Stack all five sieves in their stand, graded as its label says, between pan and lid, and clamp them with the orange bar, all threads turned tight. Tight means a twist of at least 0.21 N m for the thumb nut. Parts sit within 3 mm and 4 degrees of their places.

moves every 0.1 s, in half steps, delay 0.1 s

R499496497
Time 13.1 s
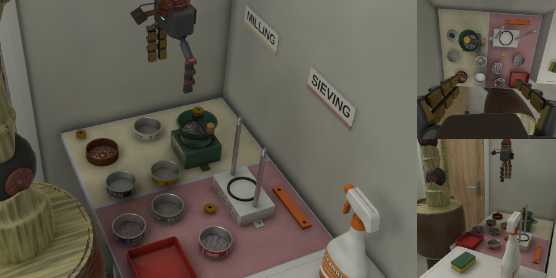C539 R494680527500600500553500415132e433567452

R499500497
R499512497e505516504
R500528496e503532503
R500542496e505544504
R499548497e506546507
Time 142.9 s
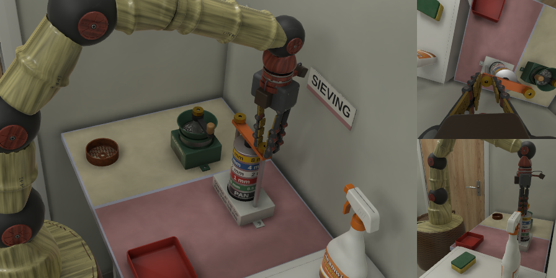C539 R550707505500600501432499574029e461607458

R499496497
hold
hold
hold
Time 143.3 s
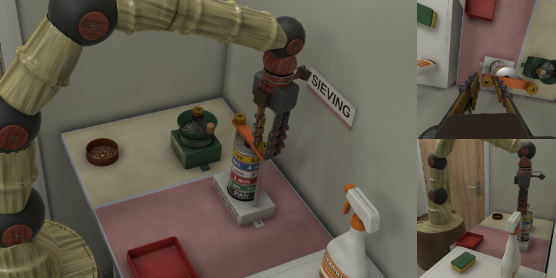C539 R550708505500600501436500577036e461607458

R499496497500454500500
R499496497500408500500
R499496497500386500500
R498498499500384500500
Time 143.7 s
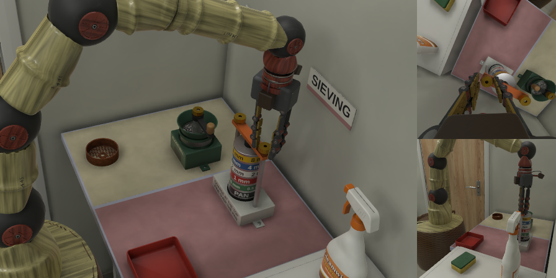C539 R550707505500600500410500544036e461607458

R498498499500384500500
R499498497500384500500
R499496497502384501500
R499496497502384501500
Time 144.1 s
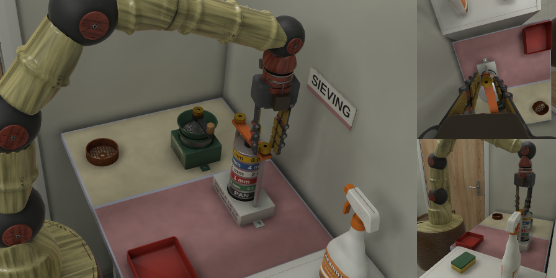C539 R550708505500600500407500463036e461607458

R499496497500386500500
R497498497500386500500
R499496497500384500500
R499496497502384501500
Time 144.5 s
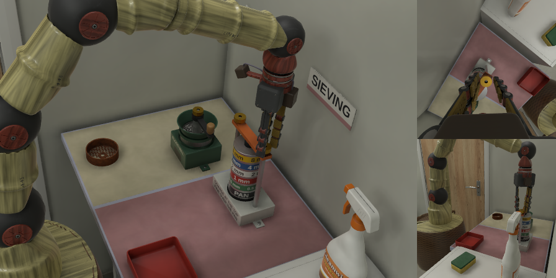C539 R550708505500600500465500406036e461607458

R499496497502384501500
R499498497500384500500
R499498497500384500500
R498498499500384500500
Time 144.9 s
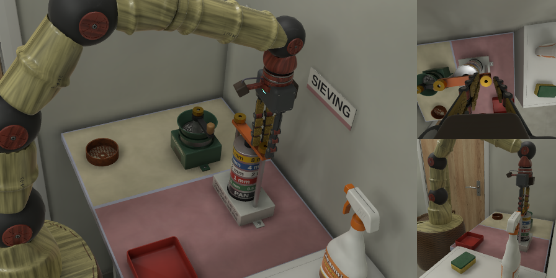C539 R550707505500600500547500412036e461607458

R499496497500384500500
R499496497500384500500
R499496497502386501500
R499498497502386501500
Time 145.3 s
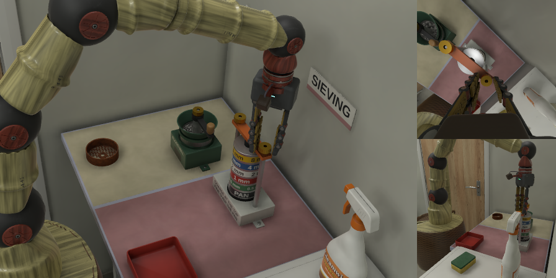C539 R550707505500600500597500476036e461607458

R499496497502384501500
R498496499501384498500
R498496499501384498500
R497498497500384500500
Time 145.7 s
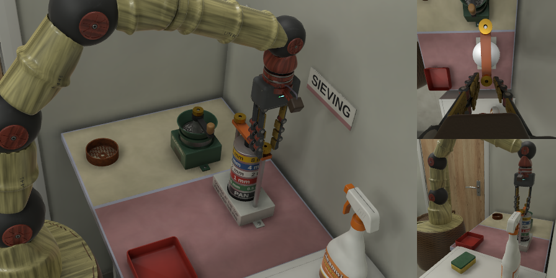C539 R550707505500600500583500555036e461607458

R499498497500384500500
R501498498502384501486
R499496497502384501500
R499496497500392500500
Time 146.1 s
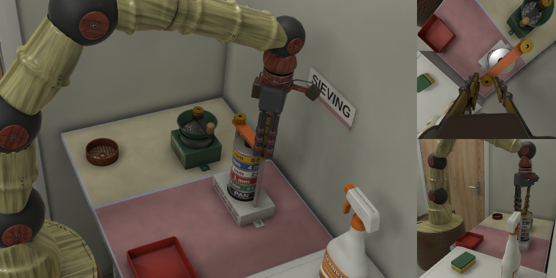C539 R550707505500600500514500599036e461607458

R499496497500432500500
R498496499500474500500
hold
hold
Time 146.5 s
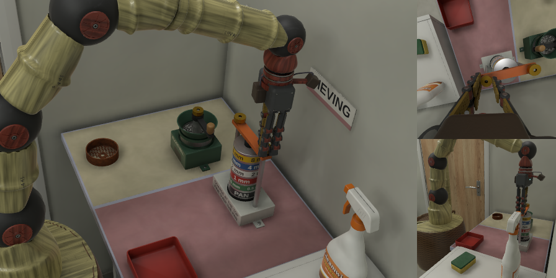C539 R550707505500600500473500596027e461607459

hold
hold
R498496495500548500500
R498498495500594500500
R498498495500616500500
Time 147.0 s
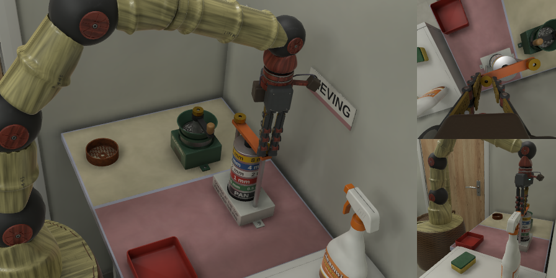C539 R550707505500600500495500600027e461607458

R498498495500616500500
R498496495500618500500
R498496495500618500500
R497496497500618500500
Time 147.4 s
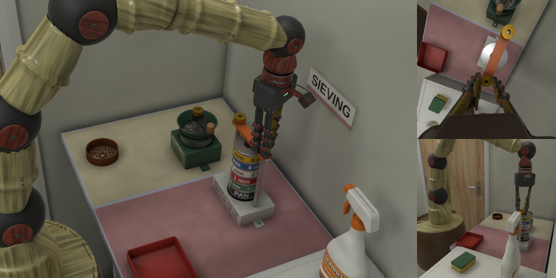C539 R550707505500600501570499571027e460606458

R497496497499618502500
R497496497499618502500
R497496497500618500500
R497496497500618500500
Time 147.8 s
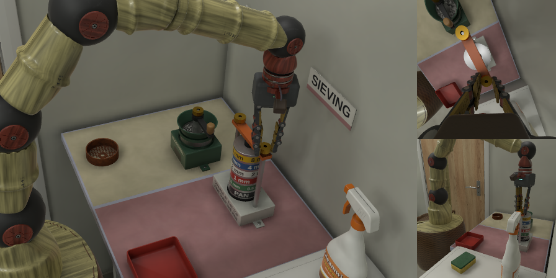C539 R550707505500600501600500496027e460606458

R497498497499618502500
R497498497499618502500
R497498497499618502500
R497498497500618500500
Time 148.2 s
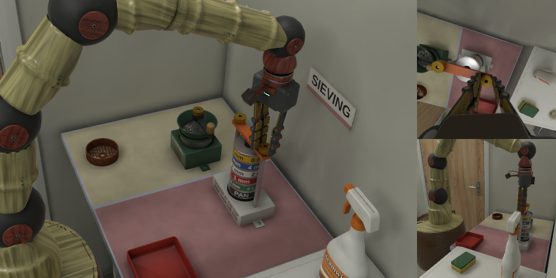C539 R550707505500600500564500423027e460606458

R497498497500618500500
R499496497500616500500
R499496497499616502500
R499496497500616500500
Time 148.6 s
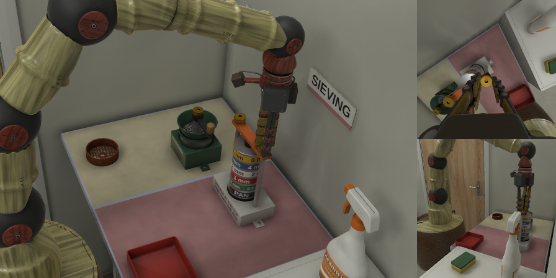C539 R550707505500600500485500401027e460606458

R499496497500616500500
R499496497500616500500
R499498497500616500500
R500498496498616499500
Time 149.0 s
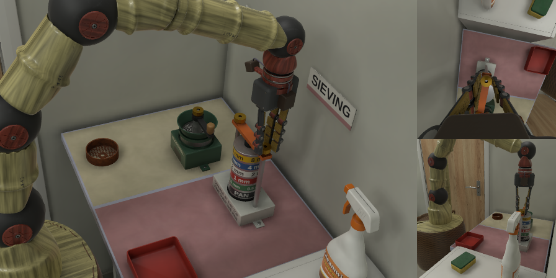C539 R550708505500600501417500445027e461607458

R500498496498616499500
R500498496500616500500
R500498496500616500510
R500498496500616500509
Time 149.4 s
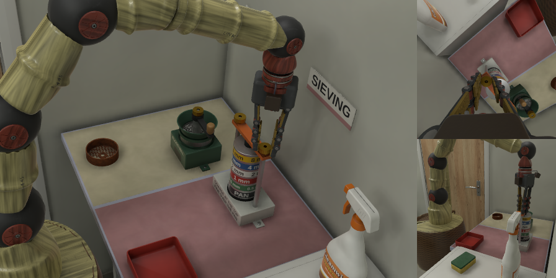C539 R550708505500600501403500525027e461607458

R498498495500608500500
R498496495500570500500
R499496497
R500496500500504500500
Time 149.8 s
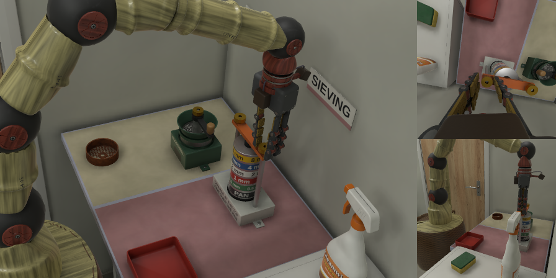C539 R550707505500600501436499577036e460606458

R498498499
hold
hold
hold
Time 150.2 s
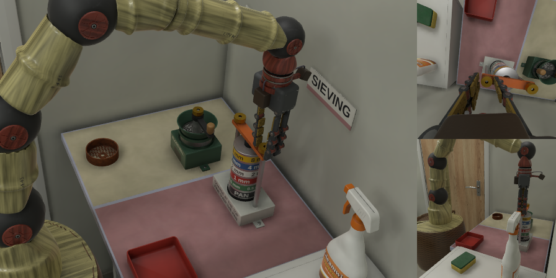C539 R550708505500600501436500577036e460606458

R499498497500454500500
R499498497500408500500
R499496497500386500500
R499496497500384500500
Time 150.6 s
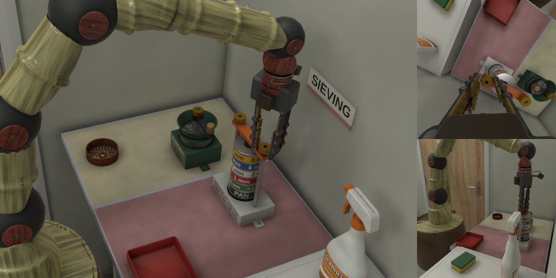C539 R550708505500600500410500545036e461607458

R499496497500384500500
R498498499500384500500
R498496499500384500500
R499496497502384501500
